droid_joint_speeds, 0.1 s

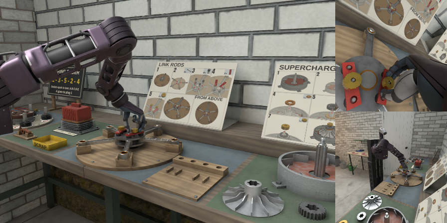R joints 116 24 -133 112 63 -65 117, 520 -101 91, -1 0 -100, 93 -38 -1, 27, tips 12 19 105, 20 58 105, 5 59 106, -9 35 47, -18 36 43. Torso joints 630. Base. Camera -120 -917 384, 69 69 -22, 70 -71 -1

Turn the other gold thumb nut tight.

[-0.37, 0.81, 0.46, -0.04, -0.14, 1.10, -2.47, 0.65, 0.000, 0.000, 0.000, 0.000, 0.000, 0.000, 0.000, 0.000, 0.000, 0.000, 0.003, 0.032, 0.009, -0.010, 0.012, 0.001, 0.000, 0.000, 0.00]
